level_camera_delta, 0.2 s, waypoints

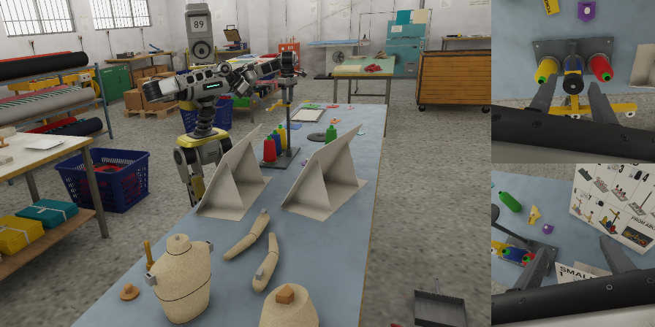R 43 336 1546, 70 71 8, 12 -1 -99, 75. L 187 399 1827, -1 100 0, -61 -1 -79, 47. Base. Camera 712, -2 37 93, 100 6 0

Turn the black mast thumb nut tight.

R500500500 L498469512494501508500 B500500500
